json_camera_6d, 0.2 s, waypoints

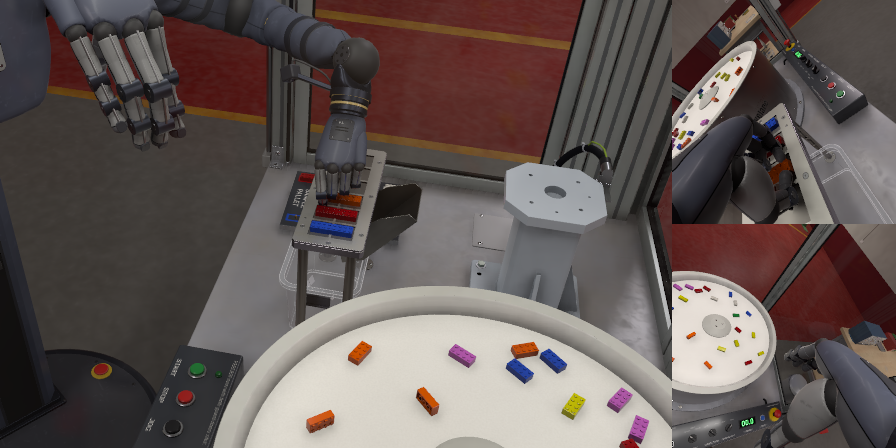R -173 -107 666, -6 78 62, 68 49 -55, 96, tips 15 -12 123, 21 106 124, 4 106 125, -13 107 122, -28 104 102. L -15 -39 1253, -7 83 56, 17 -54 82, 4, tips 18 -33 106, 18 -59 108, 6 -44 67, -10 -40 59, -21 -40 54. Base. Camera 1721, 6 -78 -62
{"right": {"position": [-0.173, -0.107, 0.666], "rotation": [0.733, -0.391, 0.556, 0.678, 0.488, -0.550], "gripper": 0.096, "thumb": [0.015, -0.012, 0.123], "index": [0.021, 0.106, 0.124], "middle": [0.004, 0.106, 0.125], "ring": [-0.013, 0.107, 0.122], "little": [-0.028, 0.104, 0.102]}, "left": {"position": [-0.015, -0.039, 1.253], "rotation": [-0.983, -0.154, 0.105, 0.172, -0.539, 0.824], "gripper": 0.004, "thumb": [0.018, -0.033, 0.106], "index": [0.018, -0.059, 0.108], "middle": [0.006, -0.044, 0.067], "ring": [-0.010, -0.040, 0.059], "little": [-0.021, -0.040, 0.054]}, "base": [0.000, 0.000, 0.000]}

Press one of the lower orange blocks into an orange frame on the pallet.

{"right": {"position": [-0.172, -0.107, 0.666], "rotation": [0.733, -0.391, 0.556, 0.678, 0.488, -0.550], "gripper": 0.096, "thumb": [0.015, -0.012, 0.123], "index": [0.021, 0.106, 0.124], "middle": [0.004, 0.106, 0.125], "ring": [-0.013, 0.107, 0.122], "little": [-0.028, 0.104, 0.102]}, "left": {"position": [-0.014, -0.037, 1.255], "rotation": [-0.983, -0.155, 0.102, 0.171, -0.543, 0.822], "gripper": 0.000, "thumb": [0.020, -0.055, 0.093], "index": [0.023, -0.039, 0.094], "middle": [0.006, -0.044, 0.064], "ring": [-0.010, -0.041, 0.057], "little": [-0.021, -0.041, 0.052]}, "base": [0.000, 0.000, 0.000]}
